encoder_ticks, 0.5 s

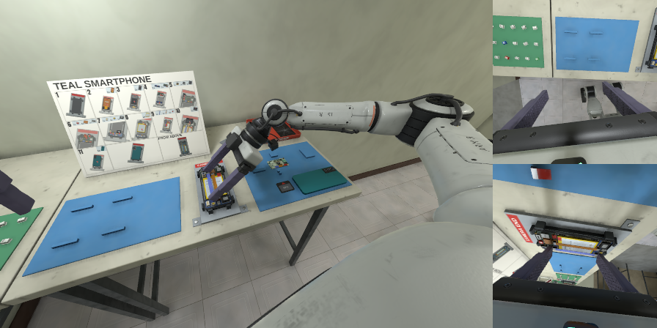R joints 89 58 -93 107 -63 49 -43, 476 -103 49, 13 70 -71, -98 18 0, 104. L joints -34 136 54 100 127 -92 44, 418 249 208, 0 0 -100, 0 -100 0, 128. Torso joints 292. Head -28 42. Camera 143 -40 408, 65 -35 -67, -48 -88 0
3061,2710,987,3262,1331,2610,1562,104,1657,3595,2668,3182,3498,1000,2549,128,292,1724,2526

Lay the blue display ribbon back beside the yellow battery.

3056,2710,985,3262,1329,2605,1559,119,1657,3594,2668,3182,3498,1000,2549,128,292,1724,2526
